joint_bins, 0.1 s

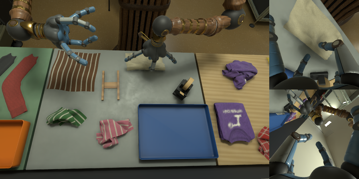R joints 103 52 -106 107 140 -79 -92, 457 -264 330, 1 100 0, -1 0 100, 25, tips 0 -23 179, 139 0 161, 0 22 179, -139 0 161. L joints 50 37 -110 120 36 -102 74, 415 25 65, 0 0 -100, -100 1 0, 49, tips 0 35 179, 146 0 158, 0 -34 179, -145 0 158. Torso joints 479. Base. Camera 890 -125 800, -37 7 -93, 1 100 7

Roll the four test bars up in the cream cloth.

128 128 128 128 128 128 128 33 128 128 128 128 128 128 128 128 128 128 128 128 128 128 128 128 128 128 128 65 128 128 128 128 128 128 128 128 128 128 128 128 128 128 128 128
